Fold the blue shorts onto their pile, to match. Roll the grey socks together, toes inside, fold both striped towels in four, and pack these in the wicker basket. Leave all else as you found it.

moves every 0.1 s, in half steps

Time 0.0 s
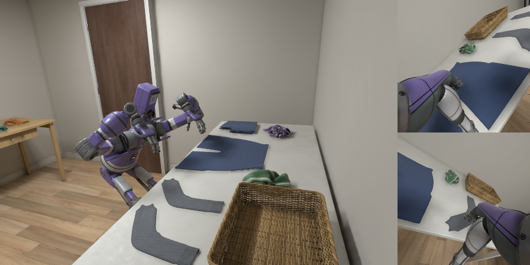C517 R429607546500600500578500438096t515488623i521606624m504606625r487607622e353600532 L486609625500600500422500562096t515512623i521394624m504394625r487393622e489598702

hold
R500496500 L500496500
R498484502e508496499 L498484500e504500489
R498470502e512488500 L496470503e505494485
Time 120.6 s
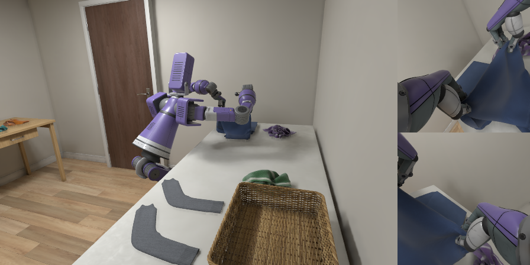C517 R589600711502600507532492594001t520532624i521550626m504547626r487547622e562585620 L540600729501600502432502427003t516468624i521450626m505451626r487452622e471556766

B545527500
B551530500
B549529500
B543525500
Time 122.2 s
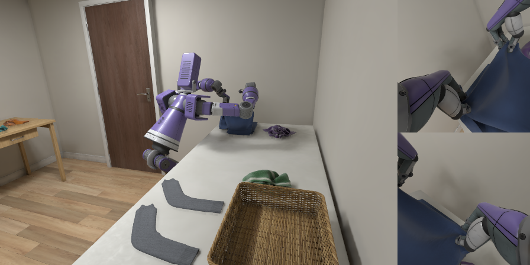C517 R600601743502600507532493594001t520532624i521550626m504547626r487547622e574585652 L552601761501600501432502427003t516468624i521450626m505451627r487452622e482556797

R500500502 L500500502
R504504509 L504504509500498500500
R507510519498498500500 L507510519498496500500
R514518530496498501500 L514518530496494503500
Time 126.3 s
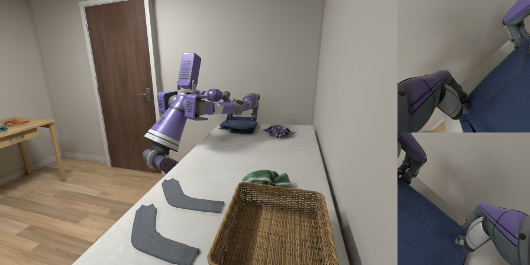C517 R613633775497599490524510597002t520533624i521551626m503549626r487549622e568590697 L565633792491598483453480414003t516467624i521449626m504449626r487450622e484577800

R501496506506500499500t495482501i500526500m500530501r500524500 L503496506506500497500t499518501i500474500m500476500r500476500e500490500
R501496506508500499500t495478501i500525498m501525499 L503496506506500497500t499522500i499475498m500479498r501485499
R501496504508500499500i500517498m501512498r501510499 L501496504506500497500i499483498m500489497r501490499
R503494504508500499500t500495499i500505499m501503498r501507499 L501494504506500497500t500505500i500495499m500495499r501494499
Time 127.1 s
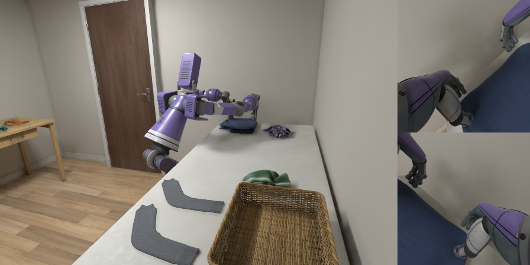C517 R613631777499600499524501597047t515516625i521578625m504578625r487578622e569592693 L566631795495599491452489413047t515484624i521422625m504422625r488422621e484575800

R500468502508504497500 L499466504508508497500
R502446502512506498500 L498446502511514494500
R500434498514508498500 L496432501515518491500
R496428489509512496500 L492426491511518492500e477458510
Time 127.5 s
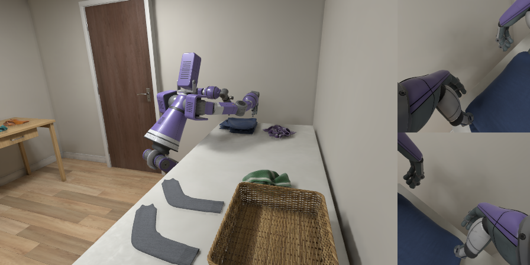C517 R614621778502600507527493596047t515516624i521578625m504578625r487578622e571589689 L565622795499600498445498417047t515484624i521422625m504422625r488422621e481571802

R490428477508514497500 L488426480507518495500
R484436466504514499500 L484432466506518497500
R480444455504514499500 L482440457504516497500
R476448447504514499500e513482435 L479446449504516497500
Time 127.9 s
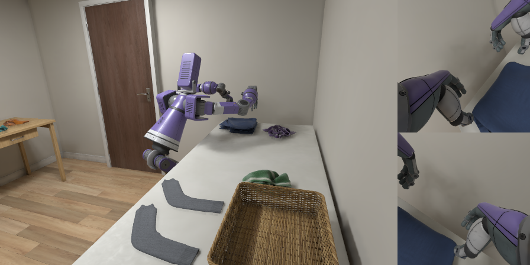C517 R611608772505599511537488592047t515516624i521578625m504578625r487578622e573586679 L563607790502600503435504425047t515484624i521422625m504422625r488422621e477563803

R476452443504512499500 L478452447504516497500
R474452444502514500500 L477458449504516497500
R474456444502514500500 L477464451502514498500
R471456442500516500500 L477466451502514498500e489474498
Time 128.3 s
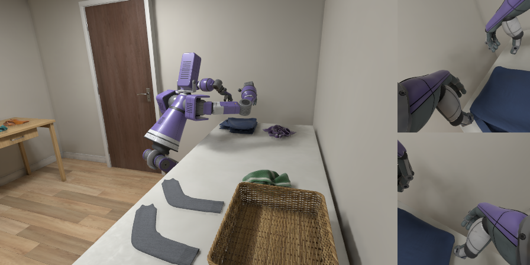C517 R605598760507599513546485588047t515516624i521578625m504578625r487578622e575583666 L558598779505600505427507432047t515484624i521422625m504422625r488422621e475558803

R471458442500516502500 L477468449502514498500
R469458441500516502500 L477472451502514498500
R469464441498516502500 L477476451502514498500
R472472446498514500500 L478482457500512500500
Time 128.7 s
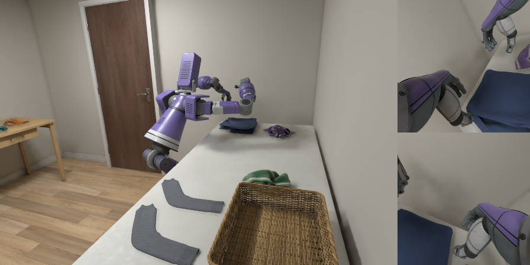C517 R599590748508599512556486582047t515516624i521578625m504578625r487578622e574580656 L553592769508600506421510440047t515484624i521422625m504422625r488422621e474554802

R475474452498512500500 L481488461500510500500
R481482463500508500500 L486492470500508500500
R487490474500506500500 L490496479500506500500
R493496485 L494498491
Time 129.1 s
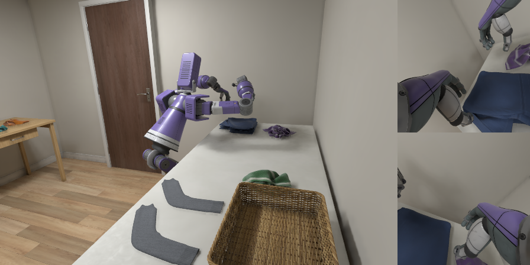C517 R595586739509599512561485578047t515516624i521578625m504578625r487578622e573579649 L550590762508599506417510445047t515484624i521422625m504422625r488422621e474553802

R497498496
R498500500498500502500 L500500500500500500500
hold
hold
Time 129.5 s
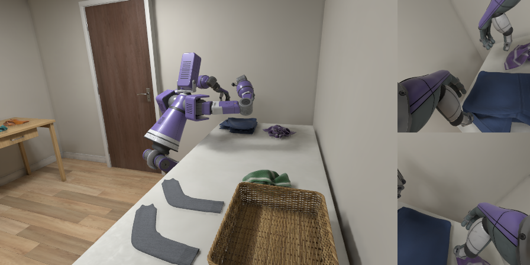C517 R595585739508599511562486577047t515516624i521578625m504578625r487578622e573579649 L550590762508599506417510445047t515484624i521422625m504422625r488422621e474553802

B499500499
B495497493
B486493482
B475487468
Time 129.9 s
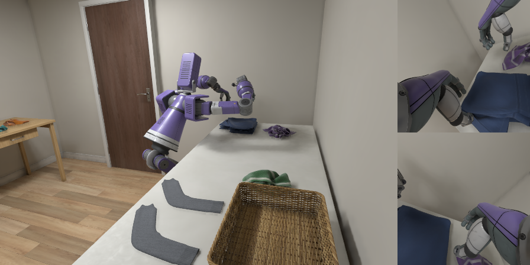C517 R595586734508599510564487576047t515516624i521578625m504578625r487578622e572579644 L551591758508600505416510447047t515484624i521422625m504422625r488422621e475553799

B466483455
B457479444
B449476433
R498498498 B443473426
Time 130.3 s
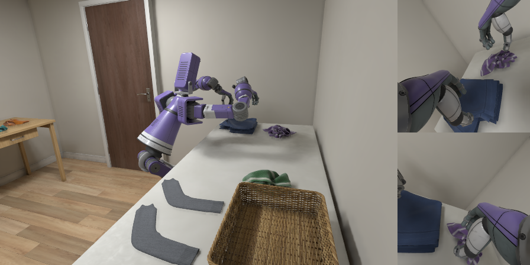C517 R592586694510599509574487566047t515516624i521578625m504578625r487578622e556579610 L552591725509600504409510461047t515484624i521422625m504422625r488422621e484553777

B440472422
B439472421
B439473421
B442474424
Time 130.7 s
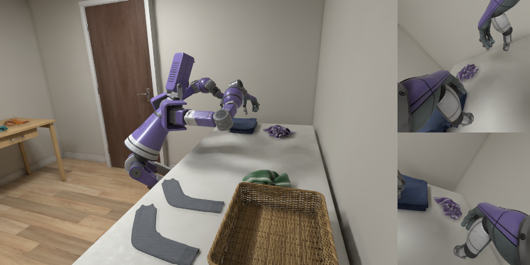C517 R577585637512599507587486547047t515516624i521578625m504578625r487578622e522579563 L545590676510600502402510482047t515484624i521422625m504422625r488422621e490553742

B447475430
B453478438
B460481448
B469485459
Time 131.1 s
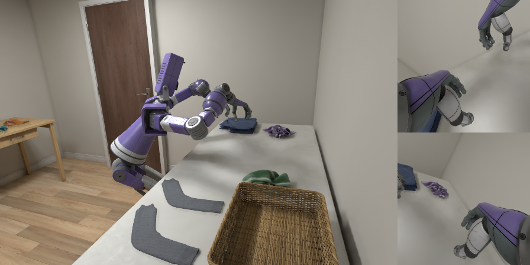C517 R555585595513599505594486530047t515516624i521578625m504578625r487578622e488579532 L531590639510599500401510500047t515484624i521422625m504422625r488422621e489553714

B479489472
B490495486
B497498496
B500498500
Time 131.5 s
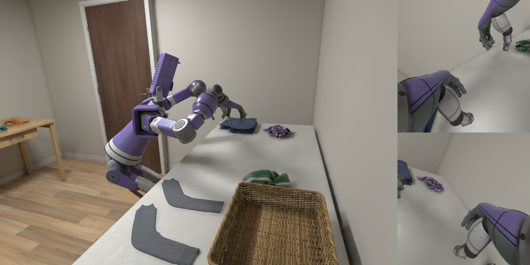C517 R547585584513599504596486525047t515516624i521578625m504578625r487578622e477579524 L525590629510599500401510506047t515484624i521422625m504422625r488422621e488553706

B499495499
B497491497
B495488496
B494486496
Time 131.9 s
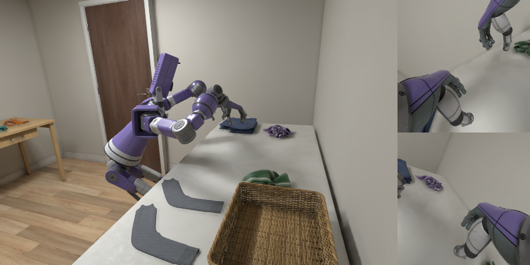C517 R547585580513599504596486525047t515516624i521578625m504578625r487578622e476579521 L525590625510599499401510506047t515484624i521422625m504422625r488422621e488553702

B494484495
B493481494
B492478493
B491476493
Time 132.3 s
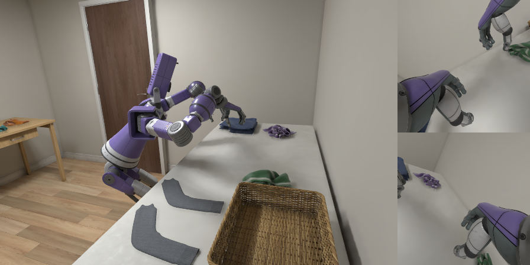C517 R544585570513599503596486523047t515516624i521578625m504578625r487578622e472579512 L522590616510599499401510508047t515484624i521422625m504422625r488422621e486553693

B490474492
B489472492
B488470491
R500500498 B488468490
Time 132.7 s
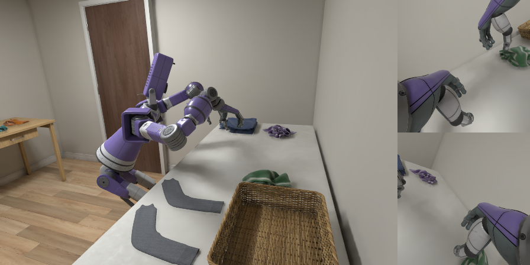C517 R538585555513599503597486521047t515516624i521578625m504578625r487578622e465579499 L518590601510599499401510510047t515484624i521422625m504422625r488422621e484553680

B487467490
B486465489
B486464489
B486462488
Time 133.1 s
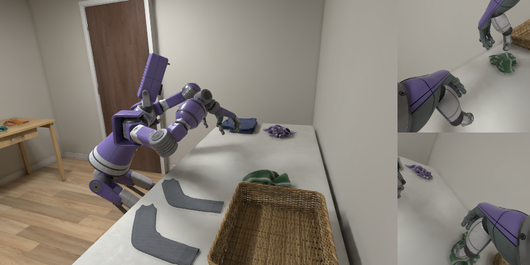C517 R531585536513599503597486518047t515516624i521578625m504578625r487578622e457579482 L512590583510599499401510513047t515484624i521422625m504422625r488422621e481553662

B485461488
B485460488
B484460488
B484459487
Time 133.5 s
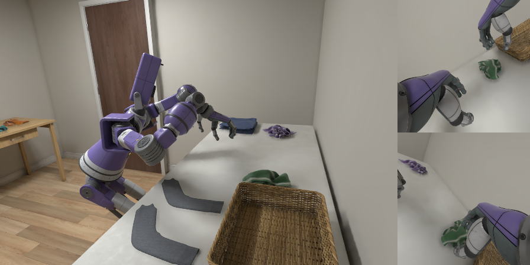C517 R522585515514599502598486515047t515516624i521578625m504578625r487578622e446579464 L505590562510599498402510516047t515484624i521422625m504422625r488422621e476553643

B484458487
B484458487
B484457487
B484458487
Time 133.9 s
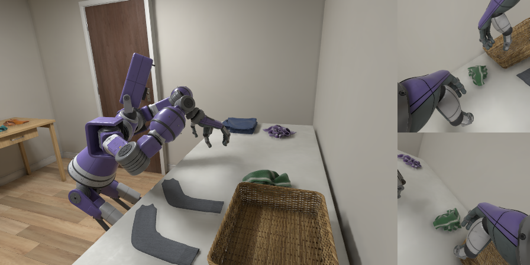C517 R512585493514599502598486511047t515516624i521578625m504578625r487578622e434579444 L497590541510599498403510520047t515484624i521422625m504422625r488422621e471553622

B484458487
B484459488
B484459488
B484460488
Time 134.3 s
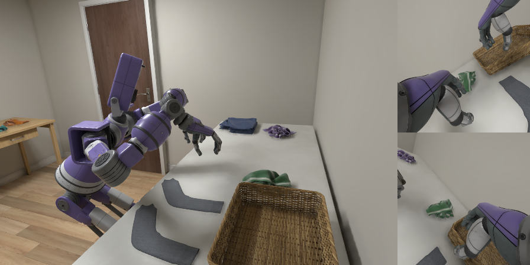C517 R501585471514599501599486507047t515516624i521578625m504578625r487578622e422579426 L488590520510599498403510524047t515484624i521422625m504422625r488422621e465553602

B485461488
B485463488
B486464489
B486465489
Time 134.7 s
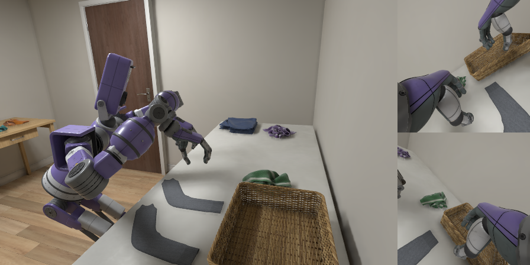C517 R491585452514599501599486504047t515516624i521578625m504578625r487578622e409579409 L479590501510599497404510527047t515484624i521422625m504422625r488422621e459553584

B487466490
B488468490
B489470491
B489472491
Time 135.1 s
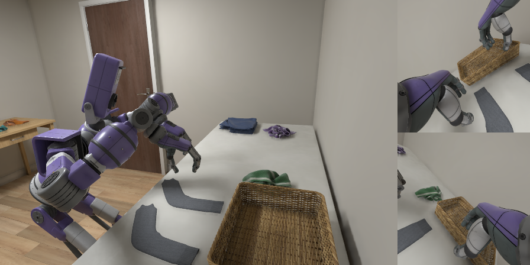C517 R481585436514599500599486501047t515516624i521578625m504578625r487578622e399579396 L471590485510599497405510530047t515484624i521422625m504422625r488422621e453553569

B490474492
B491477493
B492478494
B493481494
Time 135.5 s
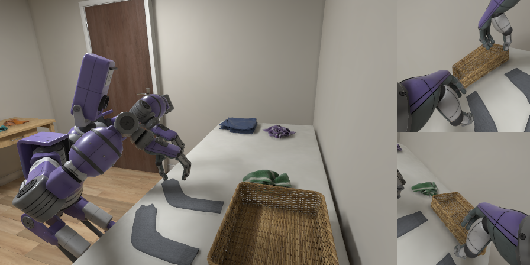C517 R474585424514599500599486499047t515516624i521578625m504578625r487578622e390579386 L464590474510599497406510532047t515484624i521422625m504422625r488422621e448553558

B494484495
B495487495
B496489497
B497491497
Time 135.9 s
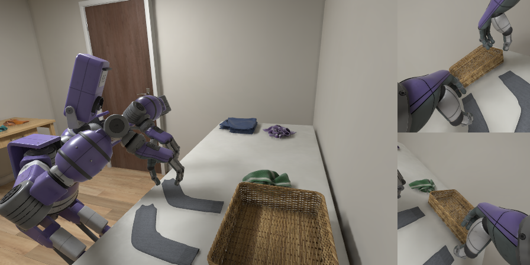C517 R469585417514599500599486498047t515516624i521578625m504578625r487578622e385579380 L460590467510599497406510533047t515484624i521422625m504422625r488422621e446553551

B498494498
hold
hold
L500500502
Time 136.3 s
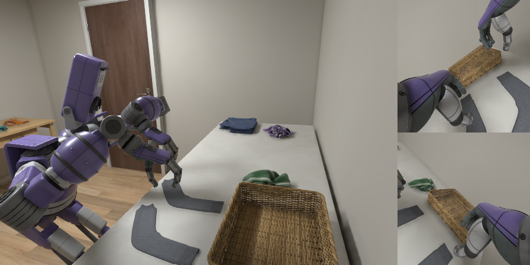C517 R468585415514599500599486497047t515516624i521578625m504578625r487578622e384579378 L459590465510599497406510533047t515484624i521422625m504422625r488422621e445553549

R502502498500502502500 L494500503500506500500
R503502495500506502500 L489502506500512500500
R507506495501510504500 L484504513500520500500
R509512494501512504500 L480508516500526500500
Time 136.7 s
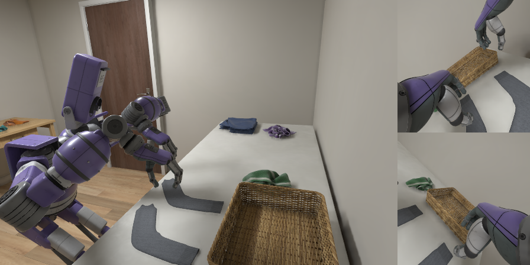C517 R469586415512599500599488494047t515516624i521578625m504578625r487578622e385579379 L457591466509599496409510541047t515484624i521422625m504422625r488422621e445554553

R513518492501514504500 L480514516500530500500
R515522491501514506500 L478518514500530500500
R519528491501514506500 L480520514500530500500
R521532490501512506500 L480524514500530500500
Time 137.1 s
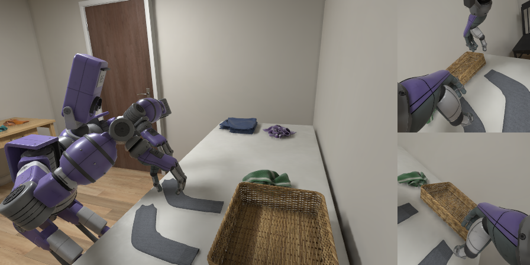C517 R472590413508600500598492484047t515516624i521578625m504578625r487578622e388579380 L453594469509599494420511559047t515484624i521422625m504422625r488422621e445558561

R523536490501514504500 L482528511500530500500
R523538490499514504500 L481532509500530502500e496524533
R524540488499514504500 L483532509500528502500
R526544487501514506500 L481536509500530500500
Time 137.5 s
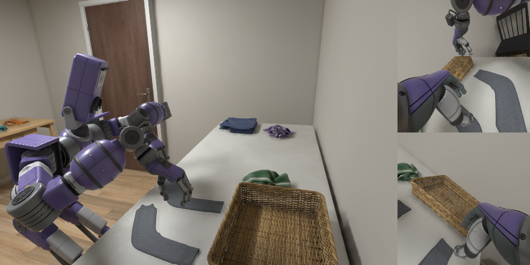C517 R476598410505600499597495474047t515516624i521578625m504578625r487578622e391582382 L449600471507599493434510574047t515484624i521422625m504422625r488422621e444564568

R528546489501514506500 L483538509498530500500
R528546489501512504500 L485540507498530500500
R528550489501512504500 L485542507500528500500
R530552486501514506500 L485546505500528500500
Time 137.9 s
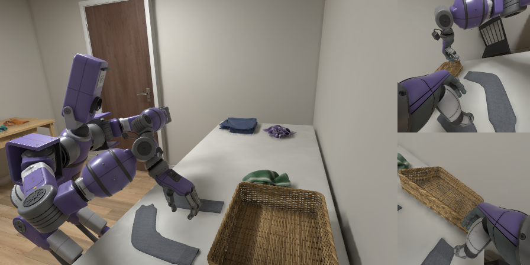C517 R482608408501600500594499465047t515516624i521578625m504578625r487578622e395585385 L446608473506599491451511587047t515484624i521422625m504422625r488422621e443571573

R534560486501514506500e521512516 L487556504500530502500
R536566485503514504500 L489564504500528502500
R534564486503512504500 L490564502500524500500e496532511
R530558486501508504500 L490558500500520500500
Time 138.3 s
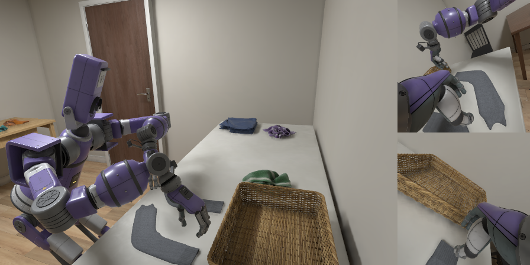C517 R489621405497600502590504456047t515516624i521578625m504578625r487578622e399589388 L443621474503599490469510595047t515484624i521422625m504422625r488422621e443579576

R525544489500506502500 L494546499500514500500
R517532493500504502500 L496532501500510500500
R508514497 L498516500
R504508499
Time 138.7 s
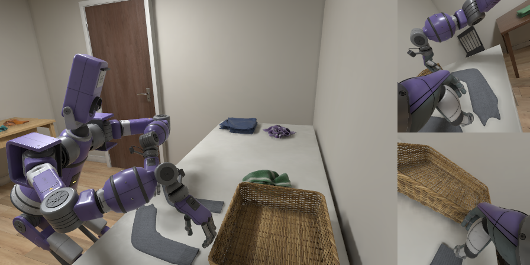C517 R492627404495600502588505454046t515516624i521578625m504576625r487578622e402591391 L442628474502599490477510597047t515484624i521422625m504422625r488422621e442582577

R502504500
Rm500502500
hold
Rm500502500
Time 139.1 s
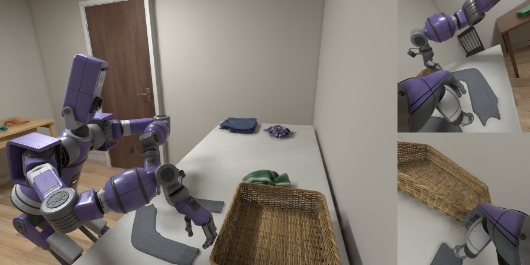C517 R493628404495600502589505454047t515516624i521578625m504578625r487578622e402591391 L442628474502599490477510597047t515484624i521422625m504422625r488422621e442582577

R496502501 L498502498500502500500
R488506502500502500500 L491506497
R478512504m500499500 L485514497500504500500
R471518507502502502500 L479520496500504500500
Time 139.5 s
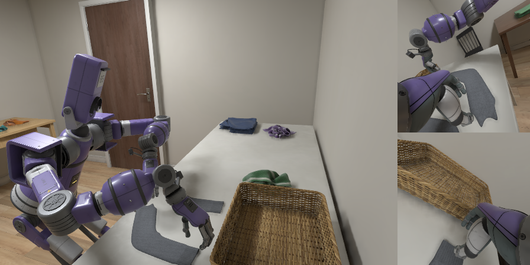C517 R490630404495600502588505453047t515516624i521578625m504579625r487578622e400592390 L440630473502599490479510597047t515484624i521422625m504422625r488422621e442583576

R469524508502502502500 L479526496500506500500
R471530507500502502500 L479530496500508500500
R476536504500502502500 L483534495500508500500
R485540505500502502500 L487540496500506500500
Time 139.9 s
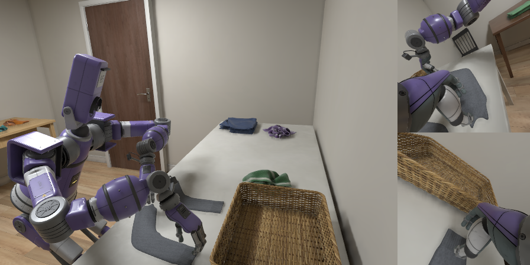C517 R484636406494600503587506452047t515516624i521578625m504578625r487578622e396595387 L436636472502599490484510598047t515484624i521422625m504422625r488422621e443587575

R492540501 L493540497500504500500
R496538501 L498536498
R498530500 L500530498e500512498
R498522500 L502522498
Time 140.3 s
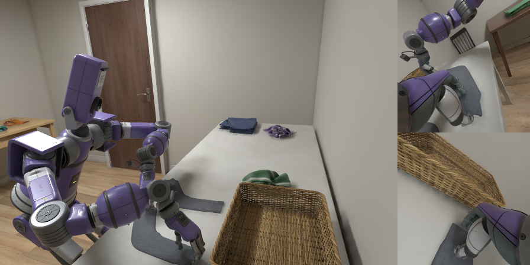C517 R483643406494600503587507451047t515516624i521578625m504578625r487578622e395599387 L435643472502599490485510598047t515484624i521422625m504422625r488422621e442592575

R500514500 L502512500
R500506500 L500506500
hold
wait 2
Rt500505500i500495500m500495500r500495500 L500502500498500500500t500496500i500505500m500505500r500505500
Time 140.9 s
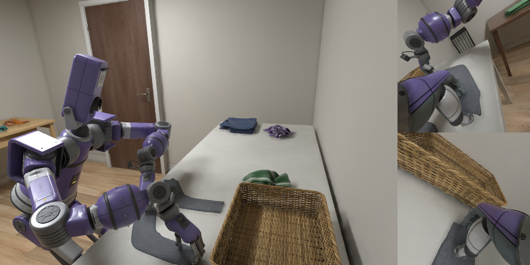C517 R483644406494600503587507451047t515516624i521578625m504578625r487578622e394600387 L435644472502599490485510598047t515484624i521422625m504422625r488422621e442592574

R498502500502500502500 L500502498
R496502503r500495500 L502502498498500498500m500505500r500505500
Rt500504500i500496500m500495500r500495500 L501504496496500499500t500496500i500504500m500505500r500505500
R496502503500500502500t500504500i500496500m500495500r500495500 L501504496t500496500i500504500m500505500r500505500
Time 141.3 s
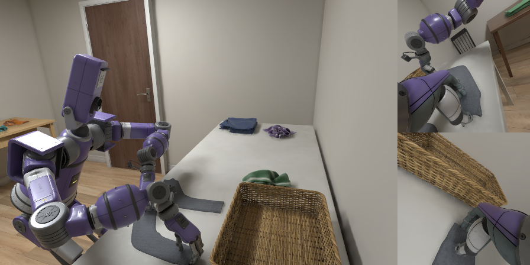C517 R483644406493600504587508451035t515521624i521573625m504571625r487572622e394600387 L435644471502599488485512598038t515482624i521428625m504429625r488429621e442593575

Ri500496500r500495500 Lm500505500r500505500
R498502500501500504500t500504500i500496500m500495500r500495500e502492500 L501504496498500500500t500496500i500504500m500505500r500505500
R498502500t500504500i500496500m500495500r500495500 L501504496496500499500t500495500i500504500m500505500r500505500
R496502501t500504500i500496500r500495500 L501504496m500505500r500505500
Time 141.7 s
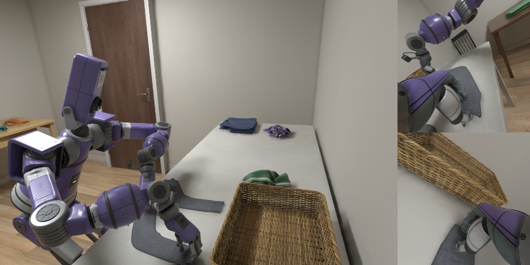C517 R482644407492600504587509451026t515526624i521568625m504565625r487565622e395599387 L435644470502599486485514598031t515479624i521433625m504435625r488435621e442593574

R496502503502500502500t500504500i500496500m500495500r500495500 L501506496t500495500i500504500m500505500r500505500
R496502503t500504500i500496500m500495500r500495500 L501506496496500501500t500495500i500504500m500505500r500505500
Rt500504500i500496500m500495500r500494500 L501506496t500494500i500504500m500505500r500505500
R498502500500500502500t500504500i500496500m500495500r500494500 L501506496496500499500t500494500i500504500m500505500r500505500
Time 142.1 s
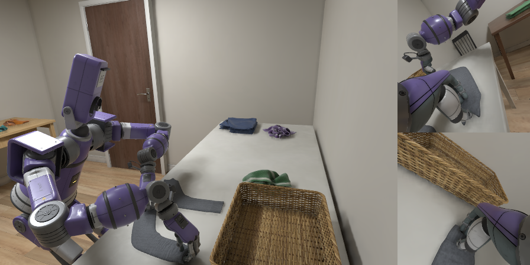C517 R481644407491599505587510451016t515530624i521564625m504560625r487559622e394599387 L436644470502599485485515598022t515476625i521437625m504441625r488441622e442594575

R498504500501500504500t500504500i500496500m500495500r500494500 Lt500494500i500504500m500505500r500505500
R496502501t500505500i500496500m500495500r500494500 L499506496496500501500t500494500i500504500m500505500r500505500
Rt500505500i500496500m500495500r500494500 Lt500493500i500504500m500505500r500505500
R498504500t500505500i500496500m500495500r500494500 L502506498t501493500i500504500m500505500r500505500
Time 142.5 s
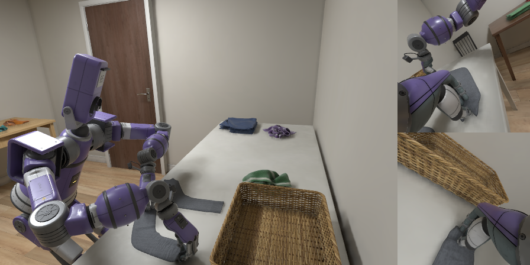C517 R481644407490599506587512451006t516535625i521559625m504554626r487552622e394599387 L435644469502599483485517597011t514470625i521442625m504447626r488447622e442594575

Rt499505500i500496500m500495500r500494500 Lt501493500i500504500m500506500r500505500
R500502500t499505500i500496500m500494500 Lt500493499i500504500m500506499r500505500
Rt499506499i500495500m500494499 Lt500494499i500505500
Rt500507500i500495500 Lt500494500i500505500
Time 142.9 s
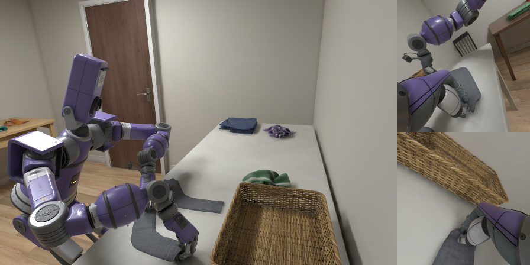C517 R481644407490599506587512451000t515538625i521556626m504550626r487547622e394599387 L436644469502599483485517597000t515464624i521447626m504452625r487452622e442595575

Rt500508499i500494500 Li500505500m500502500
Rt500503499i500493499 Lt500494500i500505499
Ri500492498 Lt500492499i500505498
Rt501516495i499492497m501494497 Li500503499
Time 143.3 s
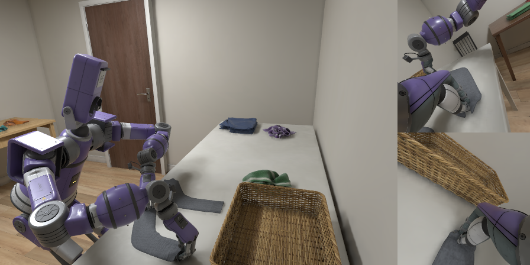C517 R480644407490599506587512451000t515536626i522551626m504549626r487547622e394599387 L436644469502599483485517597000t515463626i522450625m504451627r488453622e442595575

Rt503532487i498486493m501491495 Lt502480492i498510496m501507496
Rt505545477i497479488m501487492 Lt504466483i497518492m501511493
Rt506546475i497476488m501486492 Lt506457475i497524487m501515491
Lt506458476
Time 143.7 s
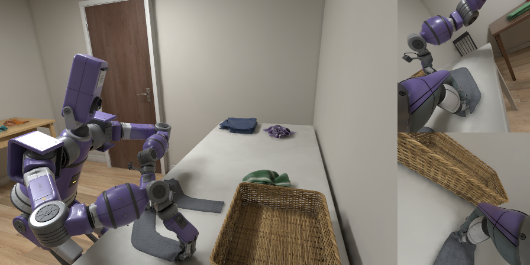C517 R481644407490599506587512451000t514540625i521550625m505551627r487547622e394599387 L436644469502599483485517597000t515459624i521451625m505450627r488453622e442595575

hold
hold
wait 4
R500494500 L500494500
R500484500 L500484500
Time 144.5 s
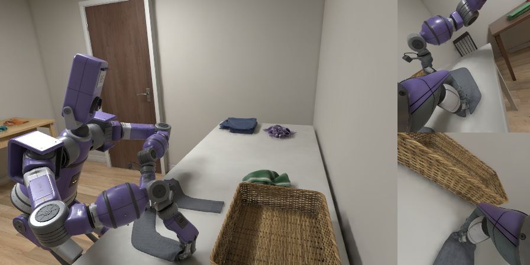C517 R481644407489599505587512451000t513540625i521550625m504551627r487547622e394599387 L436643469502599483485517597000t515458624i521451625m505450627r488453622e442595575

R502470500500498500500 L500472500500498498500
R502464500 L500464498500496498500
R509460503500492500500 L499460496500492500500
R515462505500488500500 L501462492500488500500
